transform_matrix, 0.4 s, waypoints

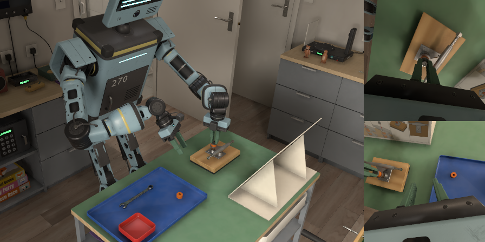R 553 -113 954, 52 23 -82, 41 -91 0, 42. L 562 105 894, -1 -1 -100, 97 25 -1, 12. Base. Camera 1388 -1137 1862, -55 66 -51, 75 66 4
right matrix: 0.751 0.405 0.522 0.553 0.334 -0.914 0.230 -0.113 0.570 0.002 -0.821 0.954; gripper: 0.042
left matrix: -0.247 0.969 -0.013 0.562 0.969 0.247 -0.006 0.105 -0.002 -0.014 -1.000 0.894; gripper: 0.012
base: 0.000 0.000 0.000

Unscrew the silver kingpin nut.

right matrix: 0.751 0.405 0.522 0.553 0.334 -0.914 0.229 -0.113 0.570 0.002 -0.821 0.954
left matrix: 0.165 0.986 -0.012 0.562 0.986 -0.165 -0.004 0.105 -0.005 -0.011 -1.000 0.895; gripper: 0.027
